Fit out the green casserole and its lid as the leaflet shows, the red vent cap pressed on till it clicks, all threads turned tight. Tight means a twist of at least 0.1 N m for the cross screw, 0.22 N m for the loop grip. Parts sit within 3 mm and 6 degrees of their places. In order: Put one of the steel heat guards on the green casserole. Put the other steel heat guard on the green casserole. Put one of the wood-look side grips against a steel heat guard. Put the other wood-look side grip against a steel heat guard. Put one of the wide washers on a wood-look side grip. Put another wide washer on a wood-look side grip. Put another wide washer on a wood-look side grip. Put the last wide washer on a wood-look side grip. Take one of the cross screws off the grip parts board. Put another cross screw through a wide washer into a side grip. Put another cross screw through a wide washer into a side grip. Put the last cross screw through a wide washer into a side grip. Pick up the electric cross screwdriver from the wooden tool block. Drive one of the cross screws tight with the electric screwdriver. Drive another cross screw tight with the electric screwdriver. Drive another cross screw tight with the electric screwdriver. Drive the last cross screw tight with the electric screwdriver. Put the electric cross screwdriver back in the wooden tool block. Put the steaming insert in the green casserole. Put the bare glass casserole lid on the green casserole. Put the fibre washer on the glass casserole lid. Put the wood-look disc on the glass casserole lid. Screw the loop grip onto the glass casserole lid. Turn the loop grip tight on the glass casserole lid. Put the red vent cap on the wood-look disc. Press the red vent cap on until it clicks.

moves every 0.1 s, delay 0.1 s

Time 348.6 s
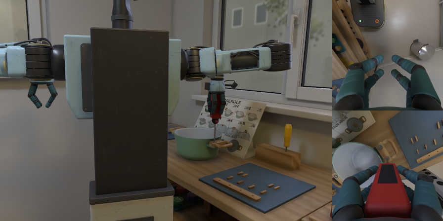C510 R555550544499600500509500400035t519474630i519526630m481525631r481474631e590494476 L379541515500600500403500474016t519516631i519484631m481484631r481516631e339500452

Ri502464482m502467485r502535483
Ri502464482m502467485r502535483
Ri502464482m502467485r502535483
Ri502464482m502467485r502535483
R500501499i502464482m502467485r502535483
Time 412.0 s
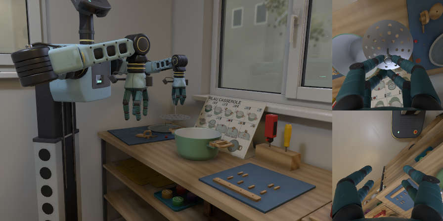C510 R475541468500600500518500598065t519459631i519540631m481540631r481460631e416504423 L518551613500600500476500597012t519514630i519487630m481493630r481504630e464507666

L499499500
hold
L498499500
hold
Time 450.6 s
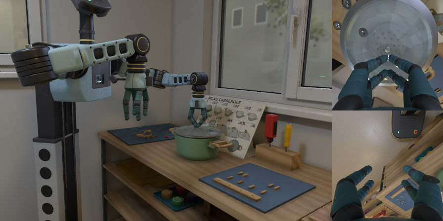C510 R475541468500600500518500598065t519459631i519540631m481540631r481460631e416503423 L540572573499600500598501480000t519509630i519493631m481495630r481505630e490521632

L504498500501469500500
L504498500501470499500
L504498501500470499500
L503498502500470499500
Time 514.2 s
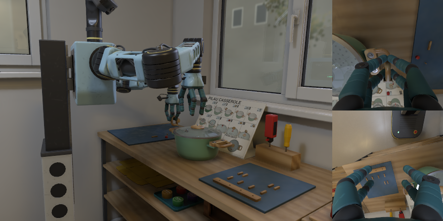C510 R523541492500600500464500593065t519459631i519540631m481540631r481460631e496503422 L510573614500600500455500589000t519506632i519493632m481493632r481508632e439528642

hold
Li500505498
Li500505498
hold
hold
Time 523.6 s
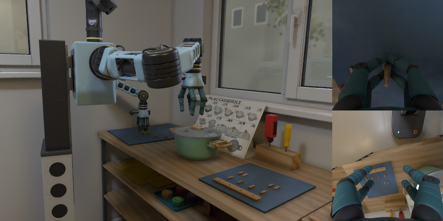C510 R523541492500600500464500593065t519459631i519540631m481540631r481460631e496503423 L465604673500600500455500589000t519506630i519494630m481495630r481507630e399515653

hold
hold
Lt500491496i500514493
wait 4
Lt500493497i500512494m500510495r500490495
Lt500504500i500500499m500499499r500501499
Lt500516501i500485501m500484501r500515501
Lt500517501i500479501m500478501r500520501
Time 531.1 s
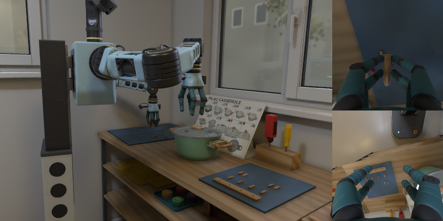C510 R523541492500600500464500593065t519459631i519540631m481540631r481460631e496503423 L485589654500600500463500593014t519515630i519485631m481485630r481515630e412521652

L552469437
L552470438500502499500
L552471438500502499500
L552471438499503499500
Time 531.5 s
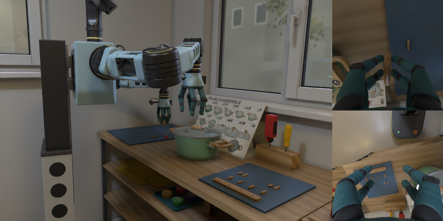C510 R523541492500600500464500593065t519459631i519540631m481540631r481460631e496503422 L502580634500600501465499594013t519515630i519485631m481485630r481515630e429526647

L552471437
L552472436500503500500
L552474436
L553476436500503499500
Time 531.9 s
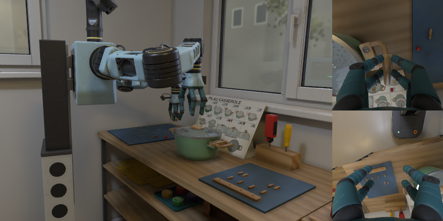C510 R523541492500600500464500593065t519459631i519540631m481540631r481460631e496503422 L519571614499600500467500595013t519515630i519485631m481485630r481515630e450526636

L553479436
L553484436500503499500
L550489438
L542496448500502499500
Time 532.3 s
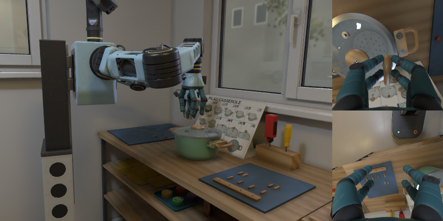C510 R523541492500600500464500593065t519459631i519540631m481540631r481460631e496503422 L536565593499600500470500595013t519515630i519485631m481485630r481515630e468520618

L531501461
L518503477500501498500
hold
hold
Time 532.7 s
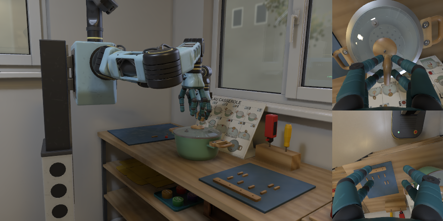C510 R523541491500600500464500593065t519459631i519540631m481540631r481460631e496503422 L546565580499600500471499596013t519515630i519485631m481485630r481515630e475516605

hold
hold
hold
hold
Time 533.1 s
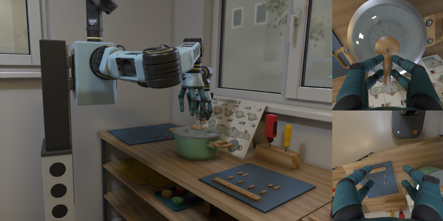C510 R523541492500600500464500593065t519459631i519540631m481540631r481460631e496503422 L547565580500600500472500596013t519515630i519485631m481485630r481515630e475516605

hold
L498499502
hold
hold
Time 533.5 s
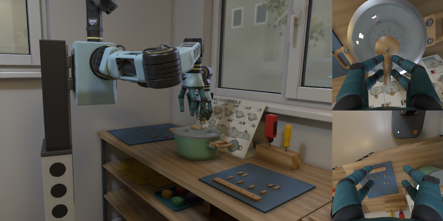C510 R523541492500600500464500593065t519459631i519540631m481540631r481460631e496503422 L547565580500600500472500596013t519515630i519485631m481485630r481515630e474517605

hold
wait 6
L492500499500499500500
L486501497
L481501495500498500500
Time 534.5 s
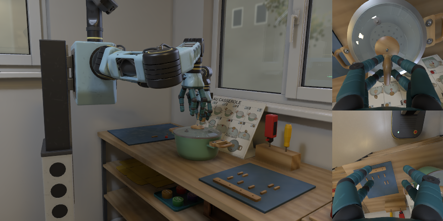C510 R523541491500600500464500593065t519459631i519540631m481540631r481460631e496503422 L545565580500600500471500596013t519515630i519485631m481485630r481515630e474518607

L480501494
L484503495500498500500t500482492m500530483r500471483
L489504497
L494504499
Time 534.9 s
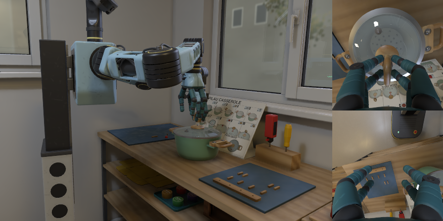C510 R523541492500600500464500593065t519459631i519540631m481540631r481460631e496503422 L540566578500600501469500595014t519515630i519485631m481485630r481515630e471521611

hold
hold
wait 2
L498501500
L498502500
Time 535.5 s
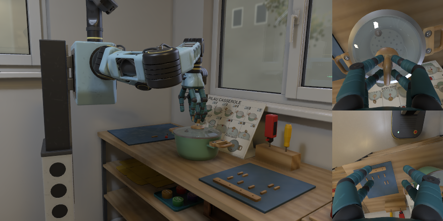C510 R523541492500600500464500593065t519459631i519540631m481540631r481460631e496503422 L540567578500600500469500595014t519515630i519485631m481485630r481515630e471521611

hold
L499502501
hold
L498502501
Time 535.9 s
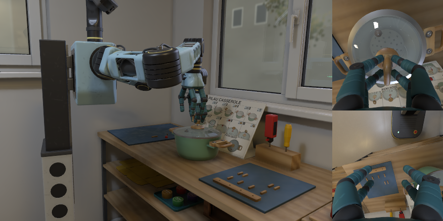C510 R523541492500600500464500593065t519459631i519540631m481540631r481460631e496503422 L540567578500600500469500595014t519515630i519485631m481485630r481515630e471521611

hold
L498502500
L499502500
L499503500
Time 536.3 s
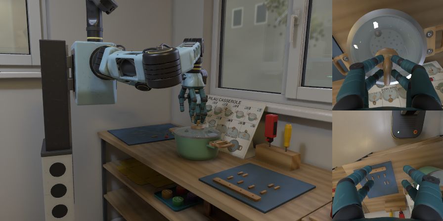C510 R523541492500600500464500593065t519459631i519540631m481540631r481460631e496503422 L540568578500600500469500595013t519515630i519485631m481485630r481515630e471522611

L499499501
hold
L498497501
hold
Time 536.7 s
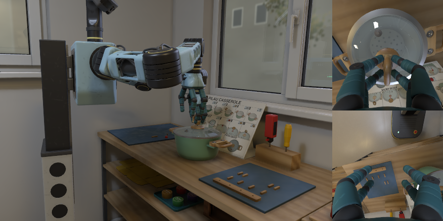C510 R523541492500600500464500593065t519459631i519540631m481540631r481460631e496503422 L540568578500600500469500595013t519515630i519485631m481485630r481514630e471522611

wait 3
L499500500
L499500501
hold
hold
L498499502
hold
L497499501
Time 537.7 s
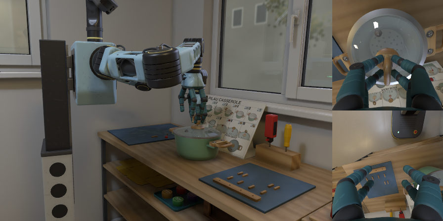C510 R523541491500600500464500593065t519459631i519540631m481540631r481460631e496503422 L540568578500600500469500595014t519515630i519485631m481485630r481514630e471522611

hold
L497499500
L498499499
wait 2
L500500500
hold
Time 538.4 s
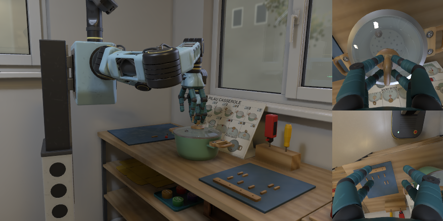C510 R523541492500600500464500593065t519459631i519540631m481540631r481460631e496503422 L540568578500600500469500595013t519515630i519485631m481485630r481514630e471522611

L500500501
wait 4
L499500501
L499501500
L499502500
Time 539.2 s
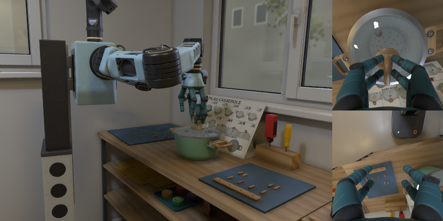C510 R523541492500600500464500593065t519459631i519540631m481540631r481460631e496503422 L540568578500600500469500595013t519515630i519485631m481485630r481514630e471522611

hold
hold
L498501501
hold
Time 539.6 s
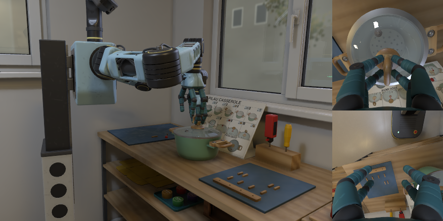C510 R523541492500600500464500593065t519459631i519540631m481540631r481460631e496503422 L540569578500600500469500595014t519515630i519485631m481485630r481515630e471522610

L498500501
hold
hold
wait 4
L498499500500524500500t500482493m500531482
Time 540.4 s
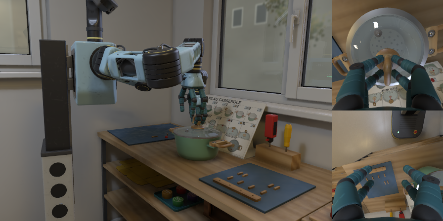C510 R523541492500600500464500593065t519459631i519540631m481540631r481460631e496503422 L540569578500600500469500595014t519515630i519485631m481485630r481515630e471522611

L498500500500547500500
L499500500500567500500
L499500501500574500500
L499500501500576500500
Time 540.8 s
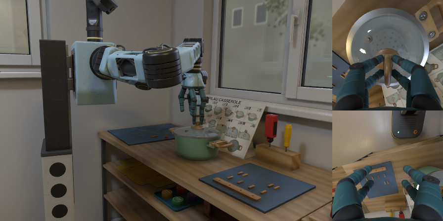C510 R523541492500600500464500593065t519459631i519540631m481540631r481460631e496503422 L540569578500600500528500596014t519515631i519486631m481485630r481515630e471520611

L499500501500577500500
L499500500500577500500
L498500500500578500500
L498500500500577500500
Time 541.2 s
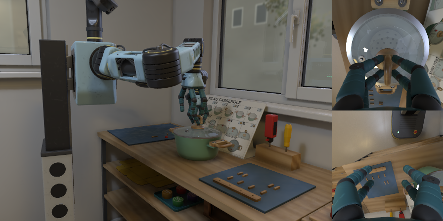C510 R523541492500600500464500593065t519459631i519540631m481540631r481460631e496503422 L540569578500600500590500543014t519515631i519486631m481485630r481515630e472517612

L498500500500577500500
L498500500500577500500
L498500501500577500500
L498500501499577500500
